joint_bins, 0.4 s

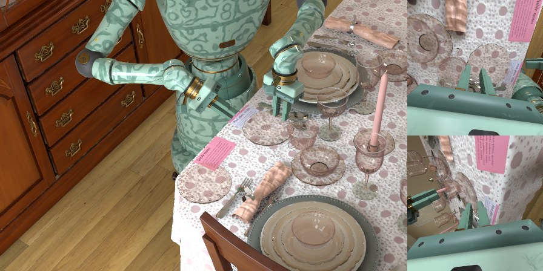R joints 42 53 -48 122 62 -46 108, 520 -127 53, 54 64 -55, -35 -43 -83, 13. L joints 98 -5 -75 42 111 -108 17, 646 -19 113, 5 -10 -99, -89 -45 0, 22. Torso joints 214. Camera 1952 -614 1400, -70 19 -69, 34 94 -8

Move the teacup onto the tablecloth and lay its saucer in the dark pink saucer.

134 131 128 135 129 124 136 30 134 132 127 136 135 123 136 50 120
